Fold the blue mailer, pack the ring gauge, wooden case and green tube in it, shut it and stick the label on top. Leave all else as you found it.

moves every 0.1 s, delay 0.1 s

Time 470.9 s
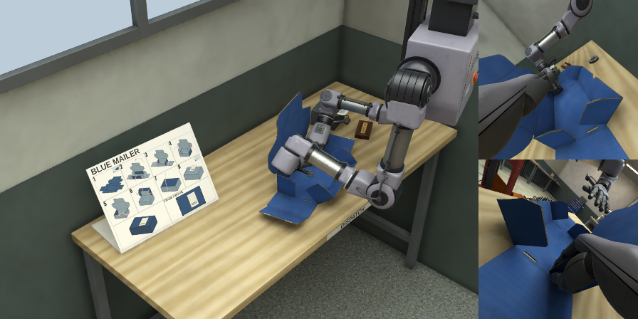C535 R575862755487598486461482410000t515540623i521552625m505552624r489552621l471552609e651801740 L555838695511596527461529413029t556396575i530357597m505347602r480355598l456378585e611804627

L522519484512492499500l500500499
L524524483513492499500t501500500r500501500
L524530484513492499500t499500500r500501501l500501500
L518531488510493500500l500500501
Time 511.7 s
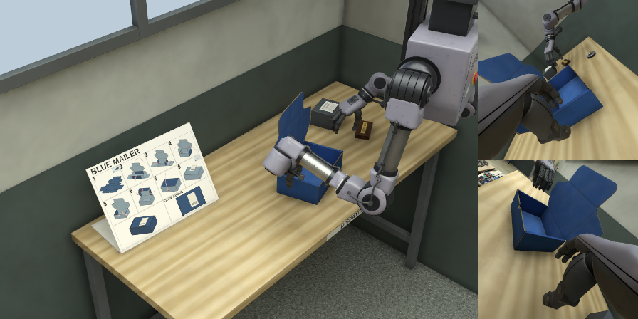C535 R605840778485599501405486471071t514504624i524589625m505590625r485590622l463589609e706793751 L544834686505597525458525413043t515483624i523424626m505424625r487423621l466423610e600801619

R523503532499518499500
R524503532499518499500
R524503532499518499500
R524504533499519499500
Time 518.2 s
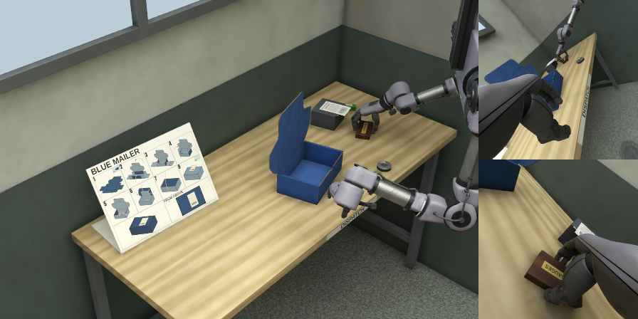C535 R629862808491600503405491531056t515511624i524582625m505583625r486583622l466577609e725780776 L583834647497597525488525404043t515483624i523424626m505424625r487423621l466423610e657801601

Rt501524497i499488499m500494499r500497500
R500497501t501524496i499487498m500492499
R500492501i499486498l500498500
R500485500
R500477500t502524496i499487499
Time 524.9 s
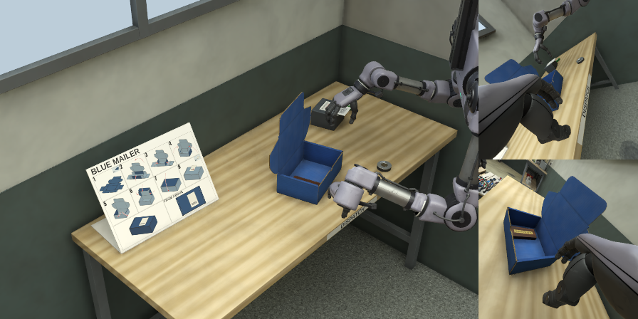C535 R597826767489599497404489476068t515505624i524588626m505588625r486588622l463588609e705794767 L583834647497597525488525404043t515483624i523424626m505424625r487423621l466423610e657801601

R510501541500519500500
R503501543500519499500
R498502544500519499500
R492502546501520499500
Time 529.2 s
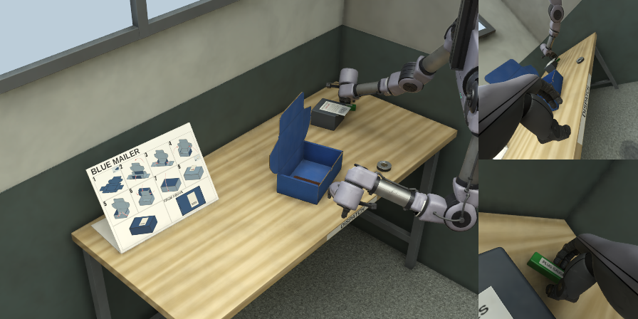C535 R613862858501600502518498598040t515519624i523574625m505574625r487575622l466575610e661785777 L583834647497597525488525404043t515483624i523424626m505424625r487423621l466423610e657801601

Ri500499500m500499500r500497500
Rt500504500i500495500m500495500r501494499l501496500
Rt500504500
Rt500504500i500495500m500495500r500494500l501496500
Rt500504500i500495500m500495500r500496500l501496500
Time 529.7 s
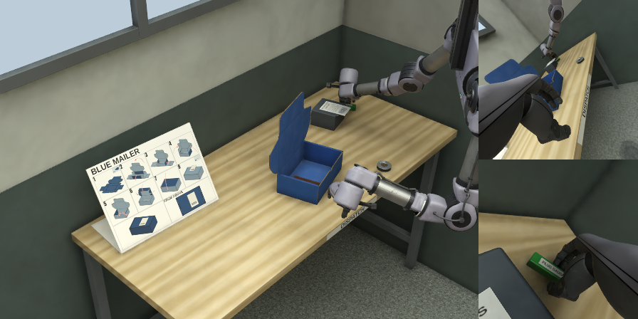C535 R613862858501600502518498598032t515522624i522569625m505570625r487570621l467572610e661785777 L583834647497597525488525404043t515483624i523424626m505424625r487423621l466423610e657801601

Rt500504500i500495500m500495500r500496500l501496500
Rt500504500i500495500m500495500r500495500l501495500
Rt500504500i500495500m500495500r500495500l501495500
Rt500504500i499494500m500495500r500495500l501494500
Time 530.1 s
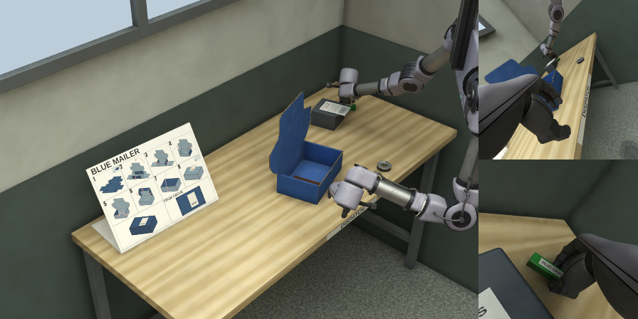C535 R613862858501600502518498598022t515527624i522563626m505564625r488564622l468567610e661785777 L583834647497597525488525404043t515483624i523424626m505424625r487423621l466423610e657801601

Rt500501500i500499500m500499500r500499500l501494500
Rt500507498i500497499m500500499r500499500l501494500
Rt501513496i500495497m500499498r500498499
R500500500t501516495i499493497m500497498
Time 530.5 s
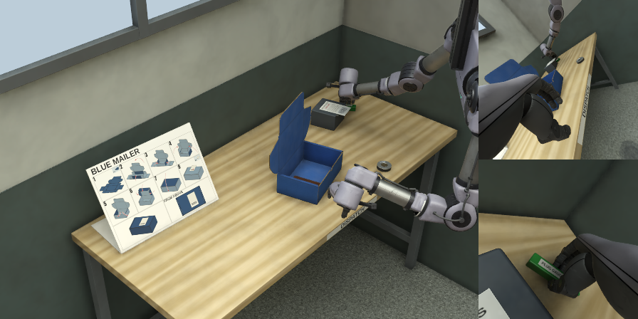C535 R613862858501600502518498598020t515528624i522562626m505563625r488562622l469559610e661785777 L583834647497597525488525404043t515483624i523424626m505424625r487423621l466423610e657801601

R500495500
R500489500t501514496i499491498m500496499l500499500
R500480501
R500475501
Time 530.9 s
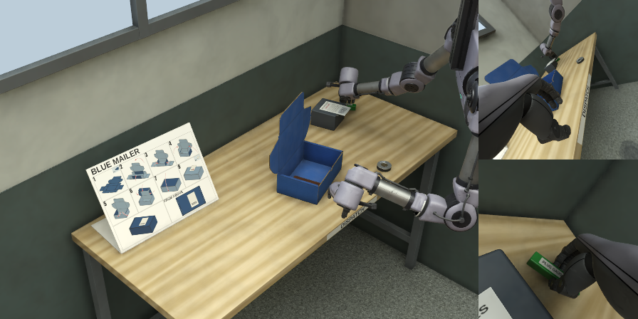C535 R613860858501600502518498598018t515529624i522562625m505563625r488562622l470558610e663785778 L583834647497597525488525404043t515483624i523424626m505424625r487423621l466423610e657801601

R500482501
R500493500
hold
hold
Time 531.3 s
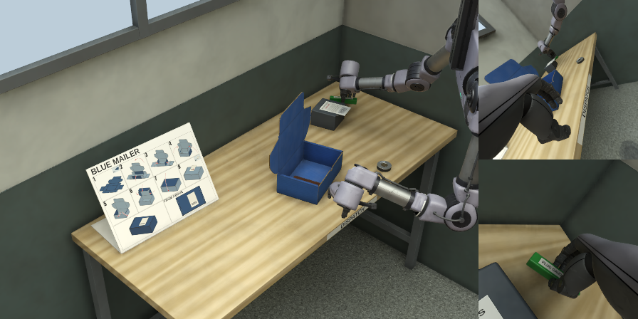C535 R613853858501600502518498598018t515529624i522562626m505562625r488562622l470557610e668786779 L583834647497597525488525404043t515483624i523424626m505424625r487423621l466423610e657801601

R499495500500495500500
R499491500500490500500
R500487499500486500500
R500484498501483501500
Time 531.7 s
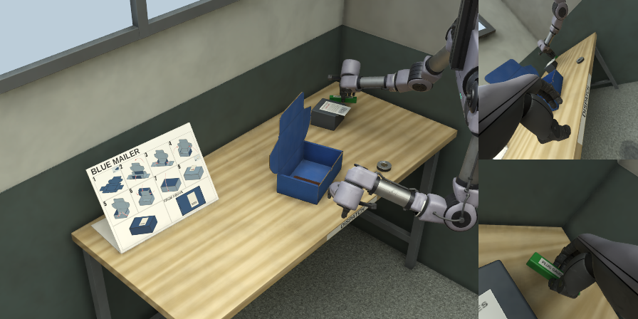C535 R613851858501600502509498600018t515529624i522562626m505562625r488562622l470557610e674786781 L583834647497597525488525404043t515483624i523424626m505424625r487423621l466423610e657801601

R500483497501481501500
R500485496500481500500
R499485494500481500500
R498485493500480500500
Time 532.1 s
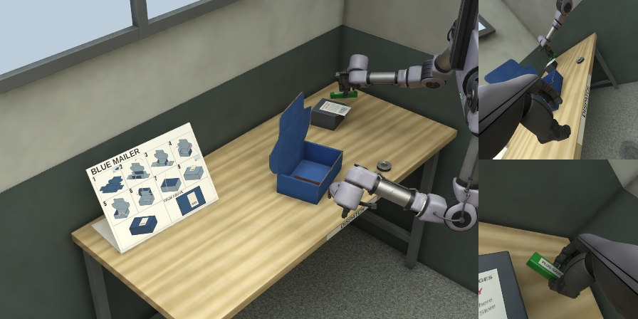C535 R613844856500600503480497598018t515529624i522562626m505562625r488562622l470557610e687784786 L583834647497597525488525404043t515483624i523424626m505424625r487423621l466423610e657801601

R499486492500481501500
R499487491500481501500
R499488491501481500500
R499490490501481500500
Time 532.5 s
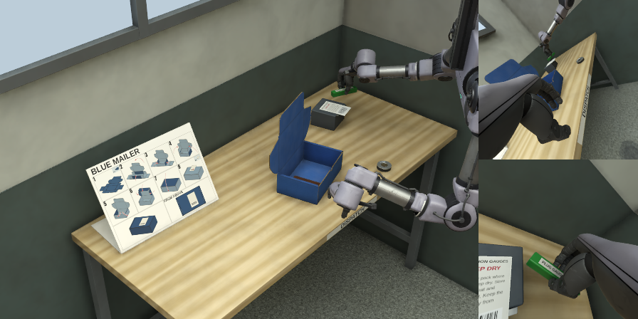C535 R612839853498600503456496590018t515529624i522562626m505562625r488562622l470557610e695780790 L583834647497597525488525404043t515483624i523424626m505424625r487423621l466423610e657801601

R499491487500481501500
R499491483500481501500
R500491477500481501500
R500492469501480502500
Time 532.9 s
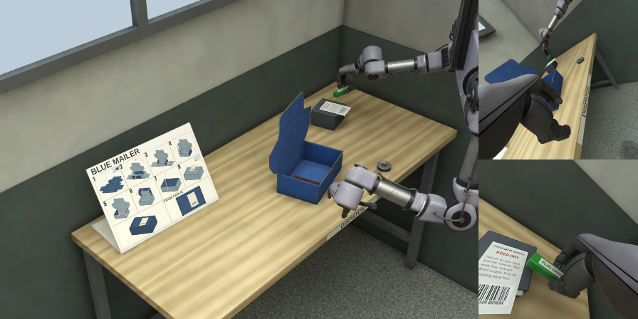C535 R611835846497600504430495571018t515529624i522562626m505562625r488562622l470557610e706770796 L583834647497597525488525404043t515483624i523424626m505424625r487423621l466423610e657801601

R501493462501481502500
R502493456500481502500
R501493452500481502500
R499493448500481501500
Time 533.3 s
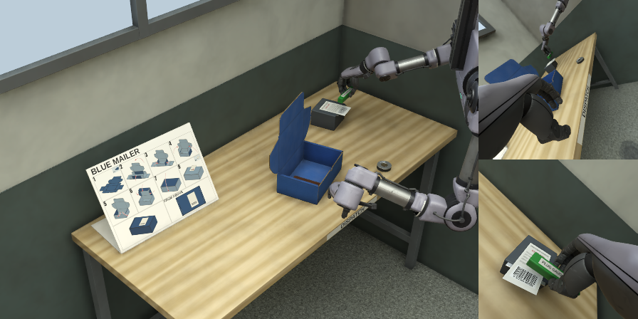C535 R611832829493600504413492548018t515529624i522562626m505562625r488562622l470557610e714763798 L583834647497597525488525404043t515483624i523424626m505424625r487423621l466423610e657801601

R497494447500481501500
R495494446500481502500
R493496448500481502500
R490497450499481501500
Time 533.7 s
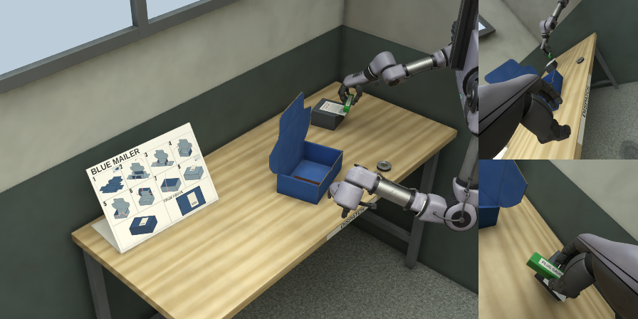C535 R609830806490599503403489521018t515529624i522562626m505562625r488562622l470557610e718768793 L583834647497597525488525404043t515483624i523424626m505424625r487423621l466423610e657801602

R486497454499481501500
R483498457500480501500
R480499460500480500500
R478500461499481500500
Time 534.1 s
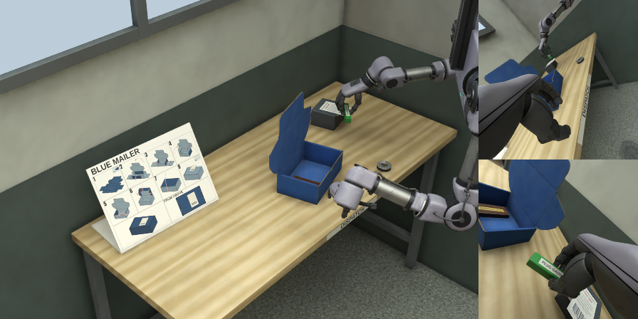C535 R603829786488599500401488493018t515529624i522562626m505562625r488562622l470557610e712782782 L583834647497597525488524404043t515483624i523424626m505424625r487423621l466423610e657801602

R477500461499481500500
R478500461500480500500
R478500462500480500500
R477501462500481500500
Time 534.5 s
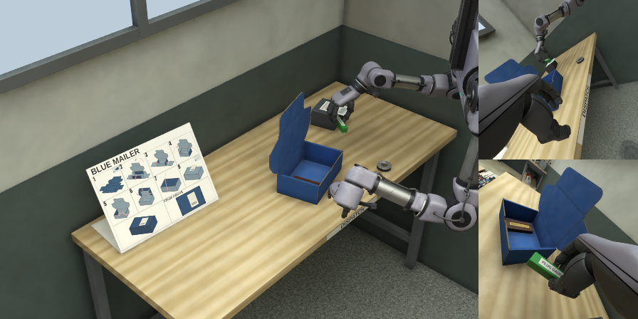C535 R593830769489599496407488465018t515529624i522562626m505562625r488562622l470557610e698795767 L583834647497597525488524404043t515483624i523424626m505424625r487423621l466423610e657801602

R475501460500481500500
R476502461500481500500
R477503462500481499500
R476503462500481499500
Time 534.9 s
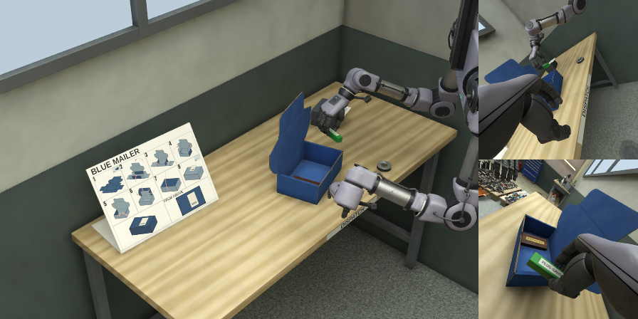C535 R584831754490599493419488442018t515529624i522562626m505562625r488562622l470557610e683800755 L583834647497597525488524404043t515483624i523424626m505424625r487423621l466423610e657801602

R475503460500480500500
R475505460500481500500
R476510461500481500500
R478515464500483500500
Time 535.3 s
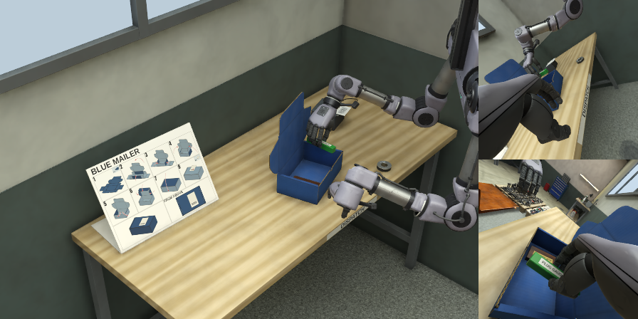C535 R572833735493599491442489419018t515529624i522562626m505562625r488562622l470557610e660799736 L583834647497597525488524404043t515483624i523424626m505424625r487423621l466423610e657801602

R486525479501490499500
R495536493502496499500
R501543500503500499500t500513497i499491497m500497499
R501543501503501499500
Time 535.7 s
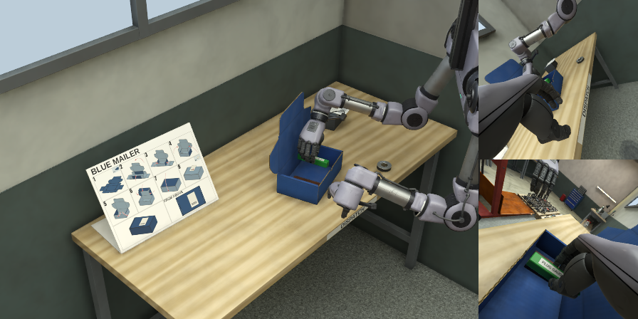C535 R566844727496600491453490412018t515529624i522562626m505562625r488562622l470557610e653797732 L583834647497597525488524404043t515483624i523424626m505424625r487423621l466423610e657801601

R500534500
R500522500502500500500
R500512501
R500508500
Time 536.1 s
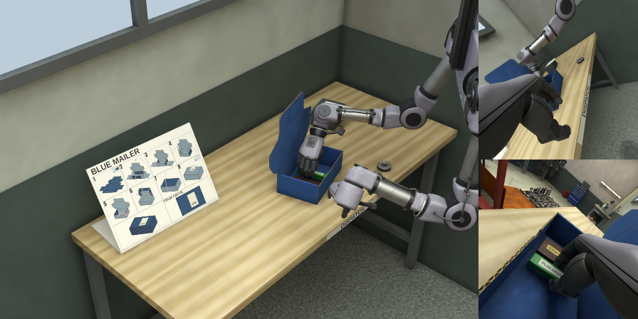C535 R567860728497600495453494412019t515528624i522562626m505562625r488562622l470557610e652796731 L583834647497597525488525404043t515483624i523424626m505424625r487423621l466423610e657801601

R499504500
hold
hold
R501501501t501511497i500494498m500498500
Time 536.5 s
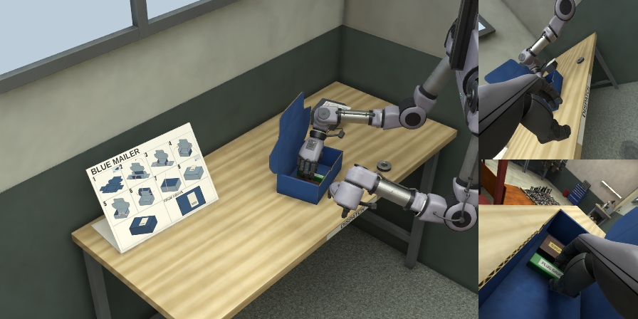C535 R567861727497600495453494412019t515528624i522561625m505562625r488562622l470557610e652796731 L583834647497597525488525404043t515483624i523424626m505424625r487423621l466423610e657801601

Rt500504499i500498499m500499500r500499500
R501499502t500499500i500501500m500500499r500501500
R501496502m500501500l500501500
R501484502t500499500i500501500r500501500l500502500
R501470502i500501500m500502500r500502500
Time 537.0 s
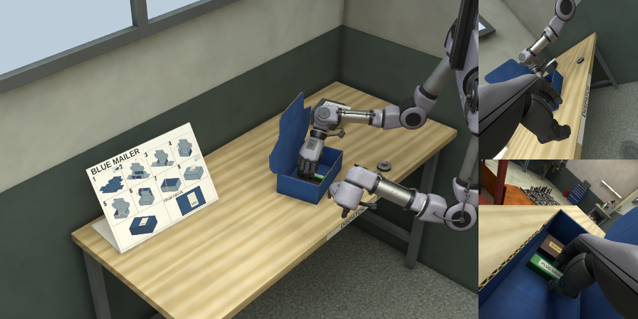C535 R567860728497600495453494412022t514526625i522563626m505563625r488562622l470558610e652796731 L583834647497597525488525404043t515483624i523424626m505424625r487423621l466423610e657801601

R501459503t500497500i500503500m500503500r500504500l499504500
R503455504t500495500i501508500m500507500r499508500l498509500
R509456507500501499500t500492500i501510500m500510500r499510500l497514500
R517462511501503499500t501491500i501511500m500511500r499510500l497513500
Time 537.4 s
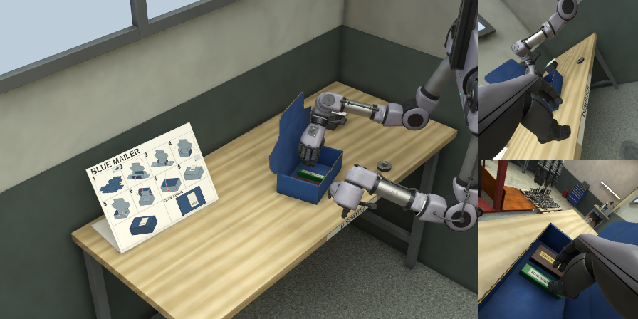C535 R568842729497600495453494412030t514523625i522568626m505568625r487569622l468565610e655798731 L583834647497597525488525404043t515483624i523424626m505424625r487423621l466423610e657801601

R531476515501507499500t501490500i501511500m500511500r499511500l497512500
R542490516501509498500t500489500i501511500m500511500r499511500l498510500
R549498515501509498500t500489500i501511500m500511500r499511500l497513499
R548500513501507499500i501508500m500508500r499508500
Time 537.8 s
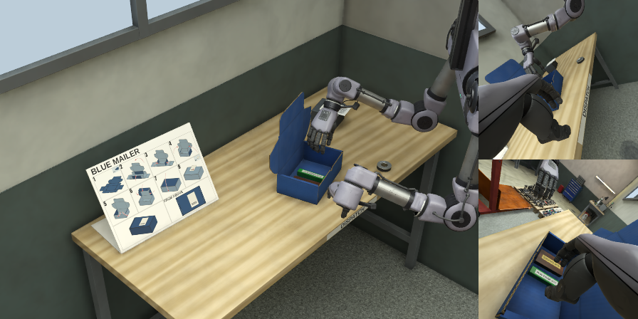C535 R582832735498600497444497418057t515511625i524582626m505582625r486583622l465581610e672802735 L583834647497597525488525404043t515483624i523424626m505424625r487423621l466423610e657801601

R548503513500506499500
R549507512500505499500l500501500
R548510511500503499500
R549512510500503500500
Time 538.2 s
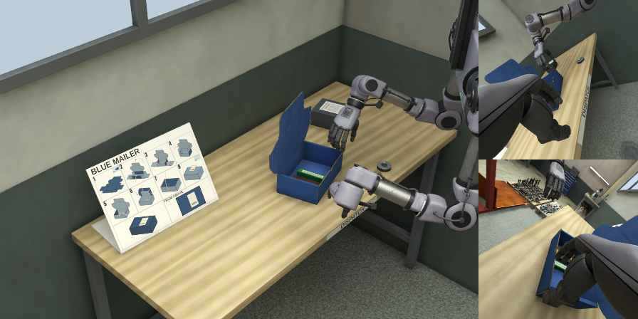C535 R603834740498600498437498423069t515505625i524588626m505588625r486589622l463589609e697802744 L583834647497597525488525404043t515483624i523424626m505424625r487423621l466423610e657801601

R548513510500503500500
R547513509500502499500
R546514508500502499500
R545515507500502500500
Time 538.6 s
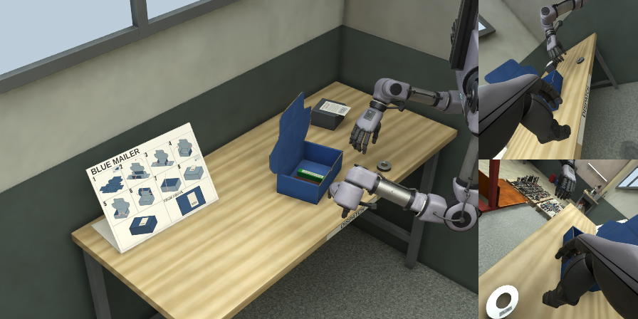C535 R622839744499600499434498425069t515505625i524589626m505588625r485589622l463588609e716796753 L583834647497597525488525404043t515483624i523424626m505424625r487423621l466423610e657801601

R539513506500502500500
R529510505
R514505503
R504502501
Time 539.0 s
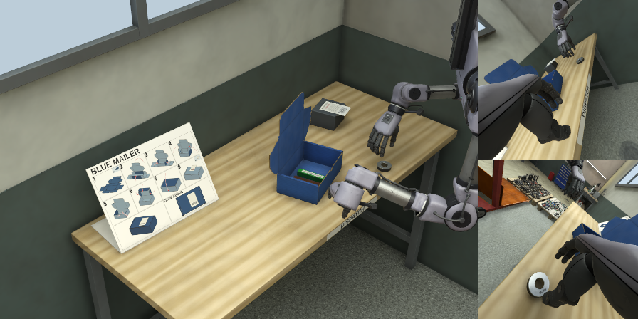C535 R639845746499600499432498427069t515505625i524589626m505588625r485589622l463588609e734783762 L583834647497597525488525404043t515483624i523424626m505424625r487423621l466423610e657801601

hold
hold
hold
R499523499500501500500
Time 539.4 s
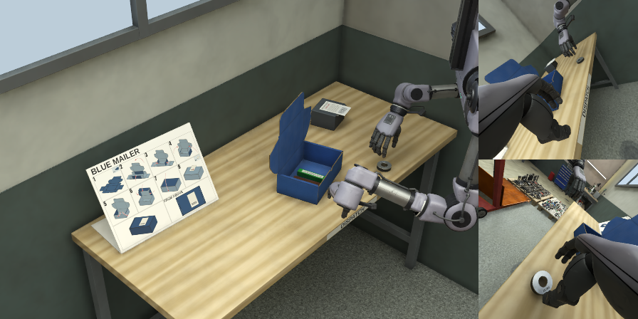C535 R640845746499600499432498427069t515505625i524589626m505588625r485589622l463588609e734783762 L583834647497597525488525404043t515483624i523424626m505424625r487423621l466423610e657801601

R497545497
R498544495
R499528498
R501515501
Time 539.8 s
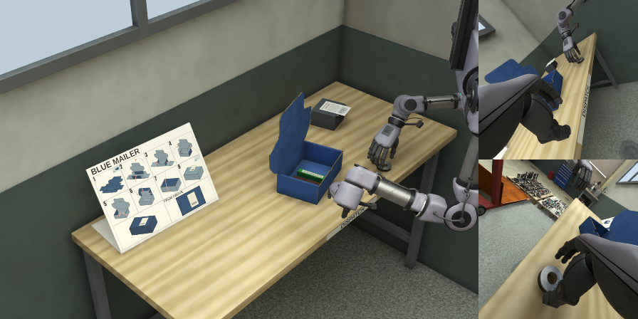C535 R639860745499600498432498427069t515505625i524589626m505588625r485589622l463588609e730790751 L583834647497597525488524404043t515483624i523424626m505424625r487423621l466423610e657801601

R500505500
hold
hold
Rt500501500i500499500m500498500r500499500l501497500
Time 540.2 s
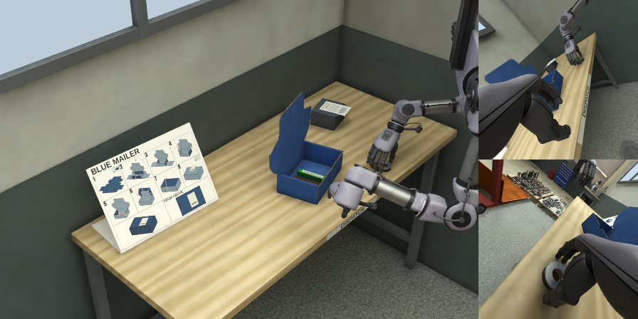C535 R639862745499600499432498427069t515505625i524589626m505588625r485589622l463588609e729790750 L583834647497597525488525404043t515483624i523424626m505424625r487423621l466423610e657801601

Rt500504500i500496500m500495500r500495500l501494500
hold
Rt500504500i500496500m500495500r500495500l501495500
Rt500504500i500496500m500495500r500495500l501495500
Ri500496500m500495500r500495500l501495500
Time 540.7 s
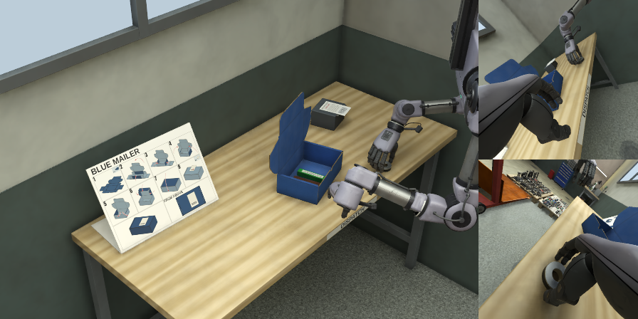C535 R639862745499600499431498427060t515509625i524584626m505583625r486583622l465581609e729790750 L583834647497597525488525404043t515483624i523424626m505424625r487423621l466423610e657801601

Rt500504500i500495500m500495500r500495500l501495500
Rt500504500i500495500m500495500r500495500l501495500
Rt500504500i500495500m500501500r500495500l501495500
Rt500499500i500495500m500501500r500495500l501495500
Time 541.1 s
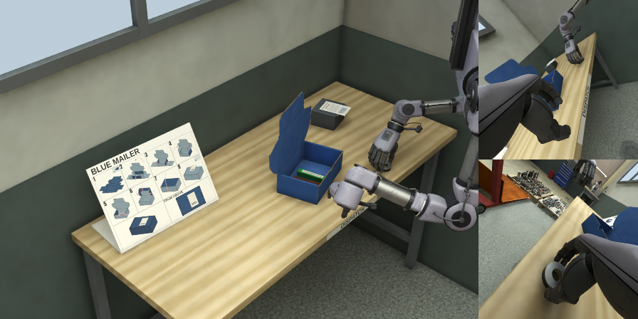C535 R639862745499600499431498427052t515512625i523578626m505579626r487577622l466574609e729790750 L583834647497597525488525404043t515483624i523424626m505424625r487423621l466423610e657801601

Rt500501500i500499500m500499500l500499500
Rt500510499i500495499m500496499
Rt501520497i499492498m500494498r500499500
Rt502525496i499488498m500493499
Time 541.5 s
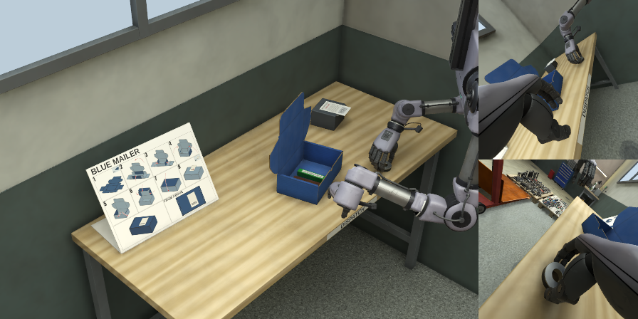C535 R639862745499600499431498427051t515512625i523577626m505579625r487573622l467572609e729790750 L583834647497597525488525404043t515483624i523424626m505424625r487423621l466423610e657801601

R500499500m500493499
R500495500t502524496i499486498m500490499r500498500l500499500
R500489500t502523496m500489498
R500480500
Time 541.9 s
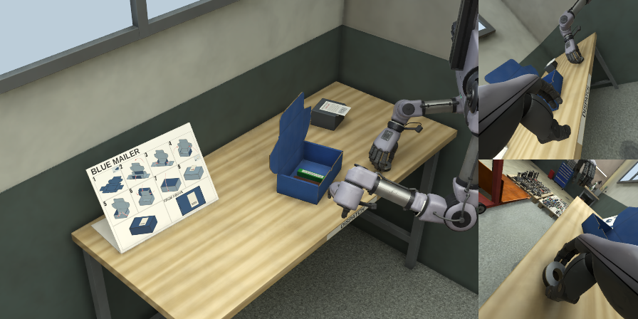C535 R639862745499600499431498427048t515515624i523577625m505579626r487572622l467572609e730790750 L583834647497597525488525404043t515483624i523424626m505424625r487423621l466423610e657801601

R499475500
R500482500
hold
hold
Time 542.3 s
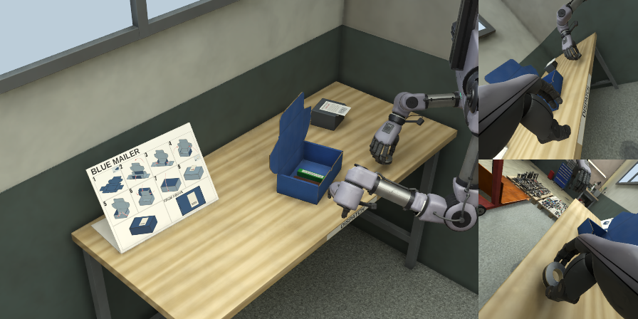C535 R639853745499600499432498427048t514515625i523576626m505579626r487571622l467572609e732788754 L583834647497597525488525404043t515483624i523424626m505424625r487423621l466423610e657801601

R499499500
R498498500
R490493499
R481487497t504523495
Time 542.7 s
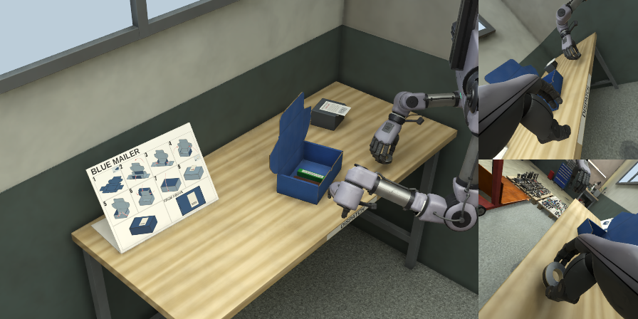C535 R638853745499600499431498427048t514515625i523576626m505579626r487571622l467572609e732788754 L583834647497597525488525404043t515483624i523424626m505424625r487423621l466423610e657801601

R470481495
R462477494
R457476494500501500500
R456478494
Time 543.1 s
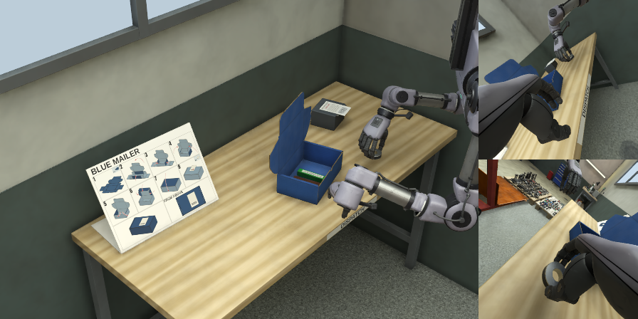C535 R625845743499600499431498427048t516515624i523576626m505578626r487571622l467572609e721794750 L583834647497597525488524404043t515483624i523424626m505424625r487423621l466423610e657801601

R456482494500502501500
R454485494499502501500
R454489494499502500500
R453493495500503501500
